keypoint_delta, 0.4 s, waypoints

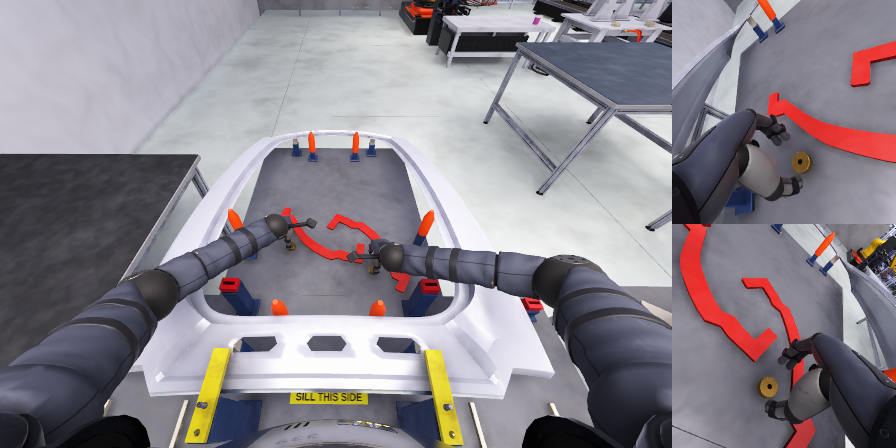R 129 709 425, 0 100 0, 0 0 100, 52, tips 15 13 125, 23 80 126, 6 80 125, -10 40 66, -21 39 59. L -170 710 525, 0 100 0, 17 0 -99, 52, tips 15 -13 124, 24 -80 125, 6 -81 125, -10 -40 66, -21 -39 60. Base. Head 0 50. Camera 773, 0 77 64, 100 0 0

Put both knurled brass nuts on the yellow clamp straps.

R501545500499499495500499504t500499500i500500500m500500500r500500500l500500500 L500543500500500494499500503t500500500i500500500m500500500r500501500l500500500 B500500500
